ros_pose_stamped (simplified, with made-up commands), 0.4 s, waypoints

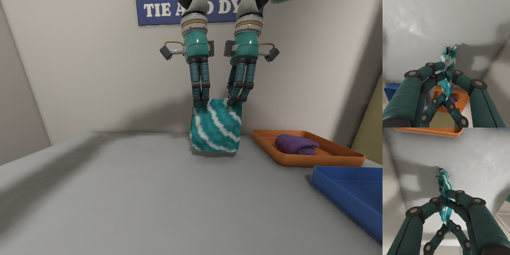R 553 -69 177, -1 11 -99, -99 -16 -1, 0, tips 0 -7 145, 12 6 146, -12 5 147. L 538 22 177, 1 -9 -100, 98 17 0, 0, tips 0 8 145, 12 -11 147, -12 -7 147. Base. Head 6 17. Camera 195 10 207, 95 10 -29, 10 -99 0
right_pose: {position: {x: 0.5528, y: -0.0687, z: 0.1770}, orientation: {x: -0.762, y: 0.646, z: 0.038, w: 0.037}}
right_gripper: {position: 0.0000}
right_thumb: {thumb_x: 0.0000, thumb_y: -0.0070, thumb_z: 0.1448}
right_index: {index_x: 0.0115, index_y: 0.0063, index_z: 0.1459}
right_middle: {middle_x: -0.0115, middle_y: 0.0049, middle_z: 0.1469}
left_pose: {position: {x: 0.5377, y: 0.0221, z: 0.1766}, orientation: {x: 0.642, y: 0.765, z: -0.032, w: 0.035}}
left_gripper: {position: 0.0000}
left_thumb: {thumb_x: 0.0000, thumb_y: 0.0077, thumb_z: 0.1450}
left_index: {index_x: 0.0115, index_y: -0.0105, index_z: 0.1467}
left_middle: {middle_x: -0.0115, middle_y: -0.0067, middle_z: 0.1474}
base: {forward: 0.0000, left: 0.0000, turn_left: 0.000}
head: {pan: 0.102, tilt: 0.298}

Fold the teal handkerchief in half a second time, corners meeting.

right_pose: {position: {x: 0.5447, y: -0.0698, z: 0.1616}, orientation: {x: -0.763, y: 0.644, z: 0.038, w: 0.037}}
right_thumb: {thumb_x: 0.0000, thumb_y: 0.0075, thumb_z: 0.1370}
right_index: {index_x: 0.0115, index_y: -0.0047, index_z: 0.1408}
right_middle: {middle_x: -0.0115, middle_y: -0.0074, middle_z: 0.1411}
left_pose: {position: {x: 0.5294, y: 0.0207, z: 0.1614}, orientation: {x: 0.641, y: 0.766, z: -0.033, w: 0.036}}
left_thumb: {thumb_x: 0.0000, thumb_y: -0.0079, thumb_z: 0.1370}
left_index: {index_x: 0.0115, index_y: 0.0017, index_z: 0.1415}
left_middle: {middle_x: -0.0115, middle_y: 0.0076, middle_z: 0.1408}
base: {forward: -0.0001, left: -0.0001, turn_left: 0.000}
